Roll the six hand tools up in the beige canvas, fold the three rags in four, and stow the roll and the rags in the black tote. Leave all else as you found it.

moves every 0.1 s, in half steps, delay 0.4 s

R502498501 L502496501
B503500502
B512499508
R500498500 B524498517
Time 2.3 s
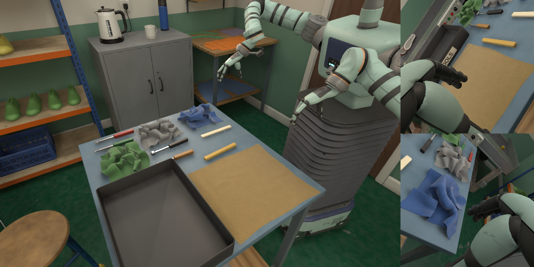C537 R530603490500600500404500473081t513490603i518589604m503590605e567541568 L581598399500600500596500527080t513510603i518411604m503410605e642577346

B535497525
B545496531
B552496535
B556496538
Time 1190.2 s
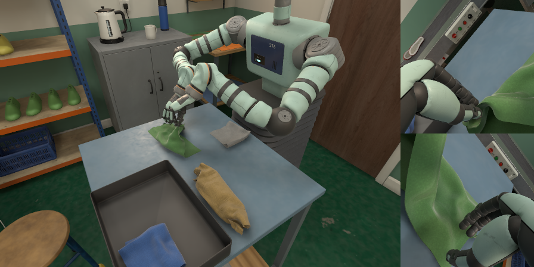C537 R466635453500600500419500441030t512518604i518560606m503560605e472593541 L475615419494600497588507547000t510468605i514455606m503458605e559596393

hold
hold
hold
Rt500502501i500496500m500498501
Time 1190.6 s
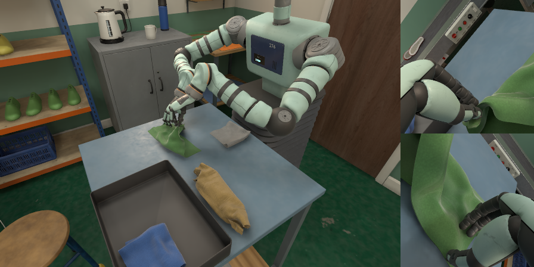C537 R467639453500600500419500441030t512518604i518560606m503560605e473595541 L475615419494600497588507547000t510468605i514455606m503458605e559596393

Rt500504501i500494500m500496501
Rt500505500m500495500
Rt500506500i500494500m500494500
Rt500506500i500494500m500494500
Ri500494500m500495500
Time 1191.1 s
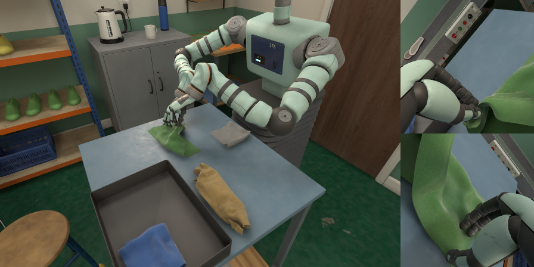C537 R467639453500600500419500441029t512518604i517560606m503559605e473595541 L475615419494600497588507547000t510468605i514455606m503458605e559596393

Rt500505500i500493500m500494500
Rt500506500i500493500m500494500
Rt500506500i500493500m500494500
Rt500506500i500492499m500494500
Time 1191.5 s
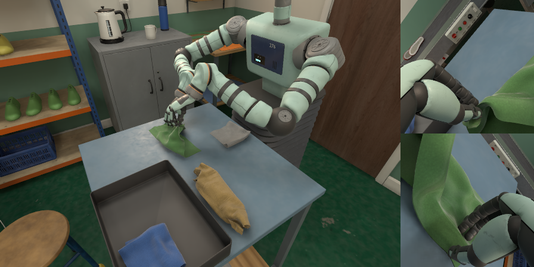C537 R467639453500600500419500441017t512524605i517554606m503553605e473595541 L475615419494600497588507547000t510468605i514455606m503458605e559596393

Rt500507500i500492498m500494500
Rt500508499m500494499
Rt501509498i500494498m501497499
Rt501517494i499488495m501494497
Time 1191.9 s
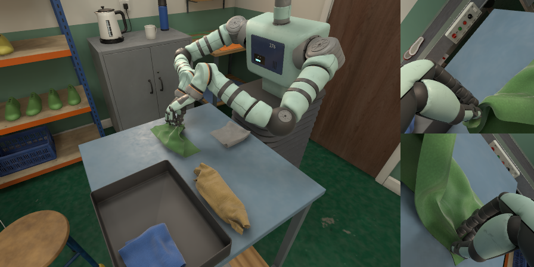C537 R467639453500600500419500441003t512530605i517546606m503545606e473595541 L475615419494600497588507547000t510468605i514455606m503458605e559596393

Rt502524490i498484493m501492496
Rt502525489m501491495
Ri497484493
hold
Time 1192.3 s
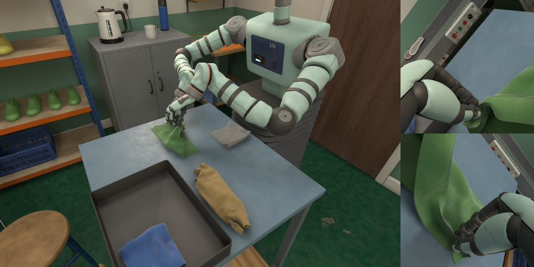C537 R467639453500600500419500441000t512531606i518543606m503542606e473595541 L475615419494600497588507547000t510468605i514455606m503458605e559596393

hold
hold
hold
hold
hold
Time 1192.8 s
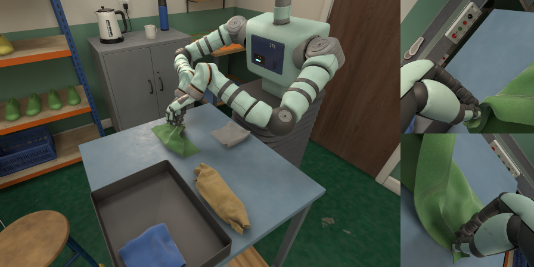C537 R467639453500600500419500441000t512531606i517542605m504542606e473595541 L475615419494600497588507547000t510468605i514455606m503458605e559596393

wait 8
R502500501
hold
hold
hold
hold
R499492502 L502498497
R496484502499500502500 L503498495
R493476503 L504496493
R492470502499500502500 L505496492
R492468502499500502500 L506498490
R493470503499500502500 L506498490
R492470502499500502500 L506498490
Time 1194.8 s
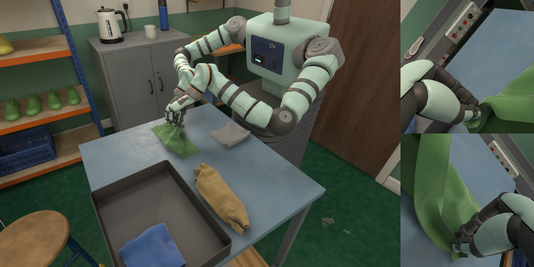C537 R466636453499600500419499441000t512531606i517542605m504542606e473593542 L475615418494600497588507547000t510468605i514455606m503458605e559596392

R493470500499500502500 L505498492
R494476501499500502500 L504496493
R496482502 L506496494
R499488502499500502500
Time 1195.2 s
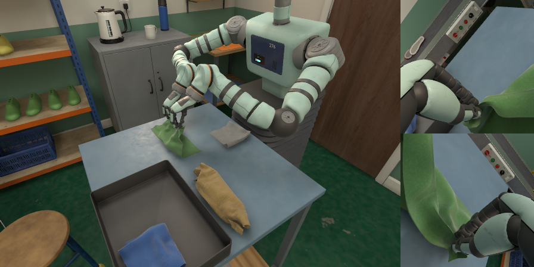C537 R464631453498600499419498441000t512531606i517542605m504542606e472591542 L476615416494600497588507547000t510468605i514455606m503458605e560596392

hold
hold
hold
R497488498 L498492499
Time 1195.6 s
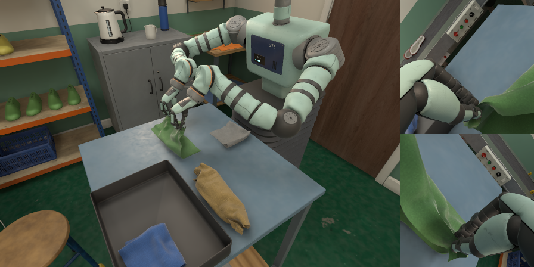C537 R462627454497600498419497441000t512531606i517542605m504542606e471589542 L477615414494600497588507547000t510468605i514455606m503458605e562596390

R490480496499500502500 L496486495499500502500
R483470497497500505500 L495480492498500503500
R479464496497498505500 L492476490498500503500
R474458493497498505500 L491470487498500503500
R469452493496500507500 L490468486497500505500
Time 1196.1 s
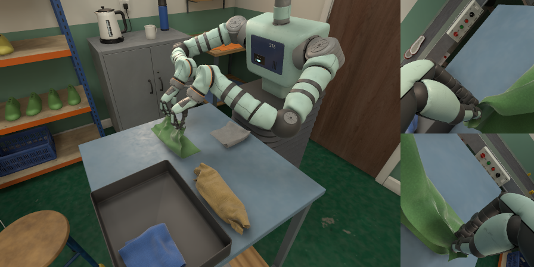C537 R462626453497600498419496441000t512531606i517542605m504542606e470588542 L476615414494600497588507547000t510468605i514455606m503458605e562596390

R471450494495498508500 L490468486497500505500
R472452492494498506500 L488466485499500506500
R471452489494500506500 L485464486499500506500
R470452488496500507500 L484462488497500505500
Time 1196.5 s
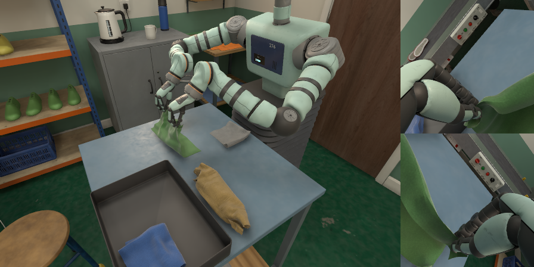C537 R456619452494600496420492441000t512531606i517541605m504542606e469585542 L474610412491600495588510546000t510468605i514455606m503458605e560593390

R470452488496500507500 L482460487496500507500
R471454486496500507500e495472485 L481460486496500507500
R472454485496500507500e496476483 L480460487496500507500
R472452485496500507500 L481458488496500507500
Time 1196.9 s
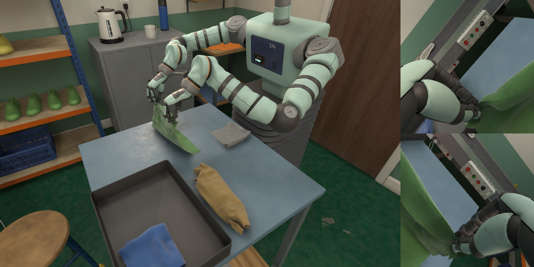C537 R448607449488599491421485441000t512531606i517541605m504542606e468579541 L470603408487599494588514546000t510468605i514455606m503458605e558589389

R472454485494500506500 L480458487499500506500
R472454485494500506500 L478458486497500508500
R470454484496500507500 L478458486495500508500
R470454484496500507500 L476458485496500507500
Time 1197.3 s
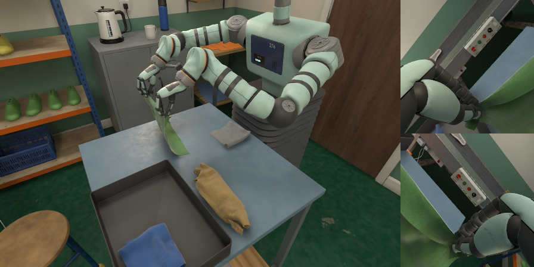C537 R441598446484598488422480441000t512531606i517541605m504542606e467574538 L465594405482598491587520546000t510468605i514455606m503458605e555584390

R470456484495500508500 L473458483496500507500
R470458484493500507500 L471458482496500510500
R472460485493500507500 L473460483496500510500
R475466487495500508500 L476464485495500508500
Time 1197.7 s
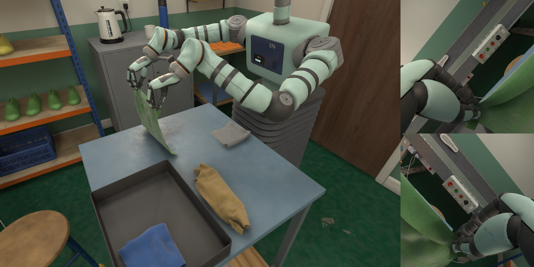C537 R435589443480597485423476442000t512531606i517541605m504542606e467571535 L460587402478597488586525545000t510468605i514455606m503458605e553580390

R483472489496500507500 L483472489496500507500
R490480494 L490482494
hold
R502494501499500502500 L502494501499500502500
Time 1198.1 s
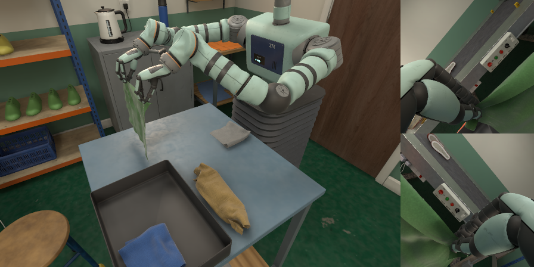C537 R427580439476595481424469443000t512531606i517541605m504542606e467567531 L453578398473595486584530544000t511468605i514455606m503458605e549574392

hold
hold
hold
hold
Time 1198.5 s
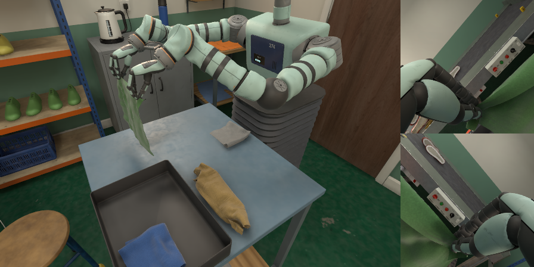C537 R424577437473594480425466443000t512531606i517541605m504542606e467566529 L450574396470594485583534544000t511468605i514455606m503458605e548572393

hold
hold
hold
hold
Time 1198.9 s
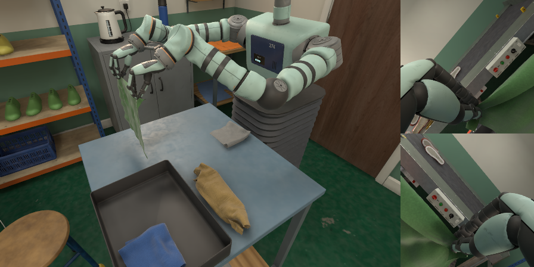C537 R424576437472594479425466443000t512531606i517541605m504542606e467566529 L450574396470594484583534544000t511468605i514455606m503458605e548572393

hold
hold
hold
hold
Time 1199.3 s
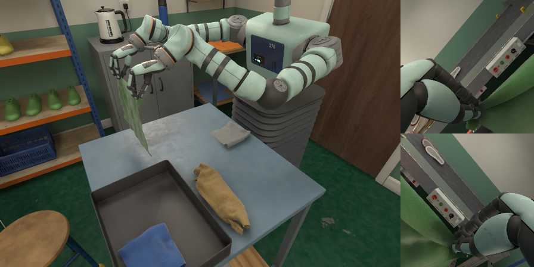C537 R424577437472594479425466443000t512531606i517541605m504542606e467566529 L450574396470594484583534544000t511468605i514455606m503458605e548572393

hold
hold
hold
hold
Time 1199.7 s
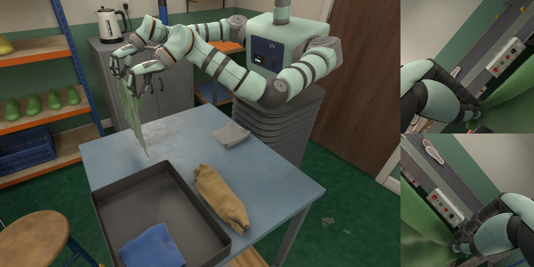C537 R424577437472594479425466443000t512531606i517541605m504542606e467566529 L450574396470594484583534544000t511468605i514455606m503458605e548572393

hold
hold
hold
R501506498 L501504498
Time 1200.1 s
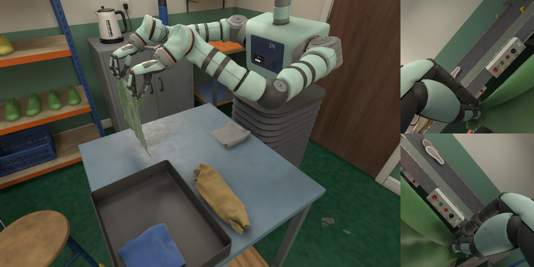C537 R424577437472594479425466443000t512531606i517541605m504542606e467566529 L450574396470594484583534544000t511468605i514455606m503458605e548572393

R499516497 L499514497
R497526498 L497524498
R495532497 L497528498
R500532500501500498500 L501530498501500498500
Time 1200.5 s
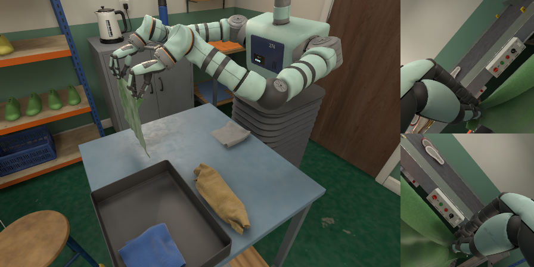C537 R424577437472594479425466443000t512531606i517541605m504542606e467566529 L450574396470594484583534544000t511468605i514455606m503458605e548572393

R507530504502500497500 L508530503502500497500e504510498
R517532511504500493500 L519532512503500495500
R527534517507500493500 L530534516505500492500
R532532520508500491500 L535534519506500487500
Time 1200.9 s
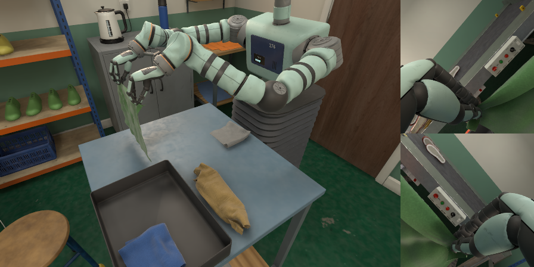C537 R423583436473594479425466443000t512531606i517541605m504542606e467569529 L449580395470594484583534544000t511468605i514455606m503458605e548575393

R534532521509500489500 L536536522506500487500
R535534519509500489500e500506512 L536536522507500488500
R535534519507500488500 L537536521507500488500
R534532521507500488500 L537536521506500487500
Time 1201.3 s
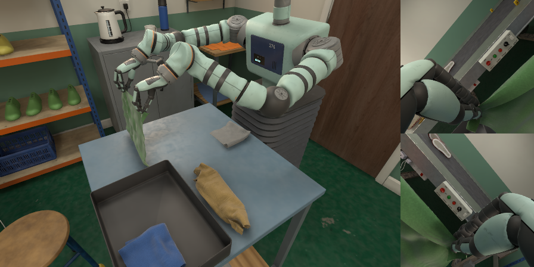C537 R426591438477596483424471442000t512531606i517541605m504542606e467572531 L452588397474596487585529544000t510468605i514455606m503458605e551578392

R534534521510500487500 L536536522506500487500
R534534521510500487500 L536536522508500486500
R532532520509500489500 L537536521508500486500
R532532520509500489500 L537536521507500485500
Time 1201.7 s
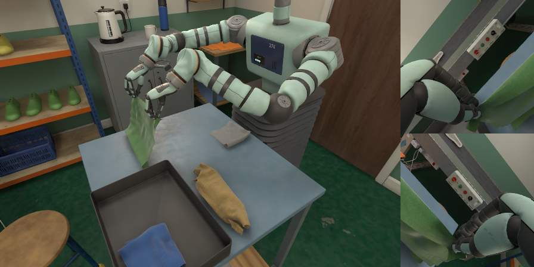C537 R433599442485598488422481441000t512531606i517541605m504542606e467574535 L460596402483598491587519546000t510468605i514455606m503458605e554584391

R534530521511500486500 L534534521507500485500
R535528519511500483500 L534532521509500482500
R533528518513500482500 L534530521510500480500
R532528520513500482500 L535530519510500480500
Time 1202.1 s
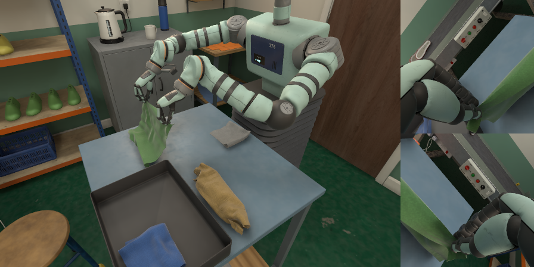C537 R442608448494600496420493440000t512531606i517541605m504542606e468578538 L469606407494600497588507546000t511468605i514455606m503458605e557590391

R532526520513500482500 L535530519511500479500
R532528520514500481500 L534528521511500479500
R533528518514500481500 L534530521511500479500
R533526518514500481500 L535528519510500480500
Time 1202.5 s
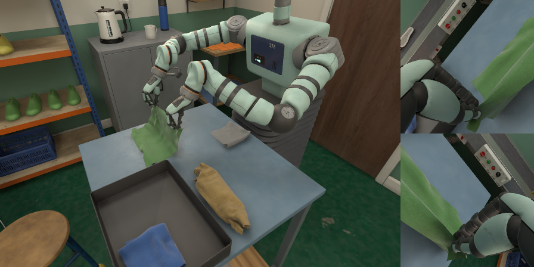C537 R448614452505600504420506440000t512531606i517541605m504542606e468578539 L476613411505600503588494547000t511468605i514456606m503458605e558592391

R532522520514500481500 L535526519510500480500
R531518519512500484500 L532522520512500481500
R529514518511500486500 L532516520511500483500
R529512518512500484500 L531512519508500484500
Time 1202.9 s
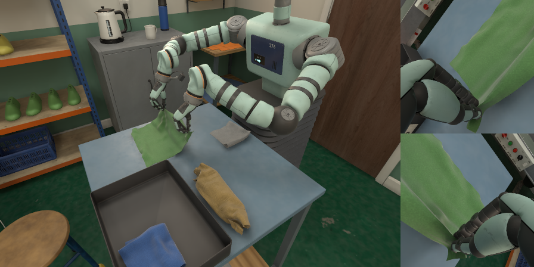C537 R455621456519597514422523441000t512531606i517541605m504542606e468579539 L483621416521597511586476545000t510468605i514456606m503458605e559593391

R529508518512500484500 L529508518508500484500
R524506515509500489500 L525506516508500486500
R517504511505500492500 L519504512506500490500
R510500506503500495500 L511500505
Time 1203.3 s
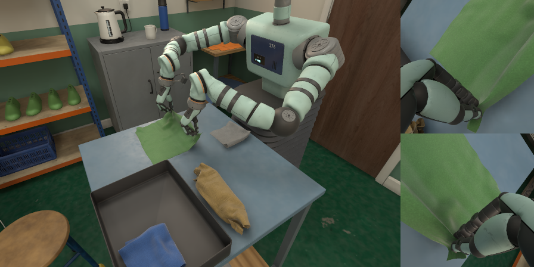C537 R462626461531592523426539444000t512531606i517541605m504542606e468580538 L491626421534592519581461543000t510468605i514456606m503458605e560594390

hold
hold
hold
R505502503498500503500 L505504503498500503500
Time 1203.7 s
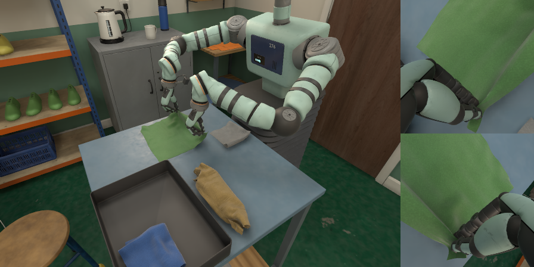C537 R468628464539587530430549447000t512531606i517541605m504542606e468579538 L496628424544587523577451541000t510468605i514456606m503458605e561594390

R508508505496500507500 L507510504496500507500
R512514507493500507500 L510514506495500508500
R514516508492500509500 L512516507495500511500
R514518508494500510500 L511516505495500511500
R512516507494500510500 L511514505494500510500
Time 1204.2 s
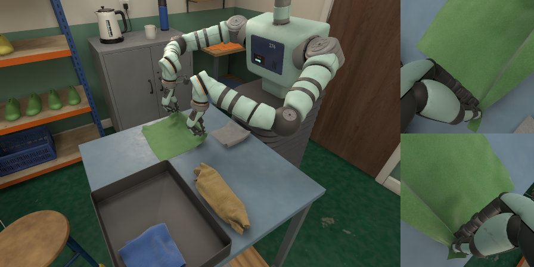C537 R468629464539587529430549448000t512531606i517541605m504542606e468580539 L497629424543587523577451541000t510468605i514456606m503458605e561594390

R510510506492500509500 L508510505494500510500
R508506505492500509500 L507506504495500511500
R507504504495500508500 L505504503495500511500
R506500501495500508500 L505502503495500508500e510518506
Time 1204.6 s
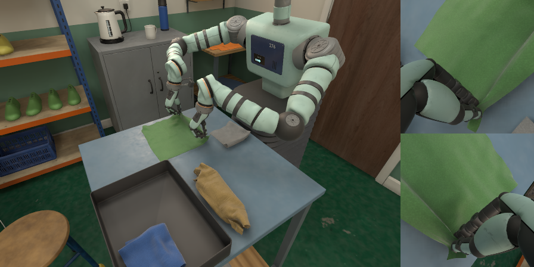C537 R470633466533591525427541445000t512531606i517541605m504542606e469583542 L498633425536591520581459542000t510468605i514456606m503458605e565598390

R506500501492500509500 L505500503495500508500
R505500503492500509500 L503500502495500508500
R505500503495500508500 L503500502494500510500
R505500503495500508500 L505500503495500511500
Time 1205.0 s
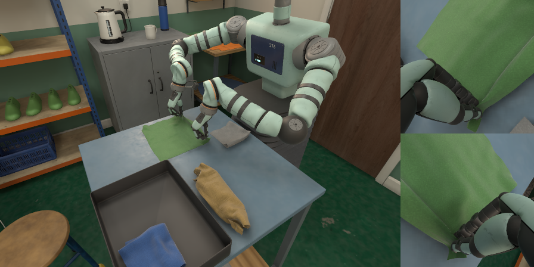C537 R472636466526594520425533443000t512531606i517541605m504542606e469585546 L499636426529594516584467544000t510468605i514456606m503458605e568602390

R507500504493500507500 L506500501496500510500
R507500504493500507500 L504500500495500508500
R505502503494500510500 L503502502494500510500
R505502503494500510500 L505502503495500511500
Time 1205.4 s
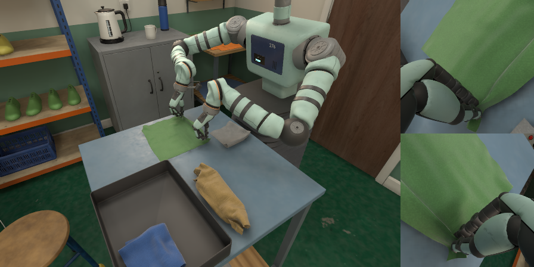C537 R472636467519597515422524442000t512531606i517541605m504542606e470587548 L500637426521597511586476545000t510468605i514456606m503458605e571605390

R505500503493500507500 L505500503496500510500
R506500501493500507500 L505500503495500508500
R505500503495500508500 L503502502495500508500
R505500503496500507500 L503500502496500507500
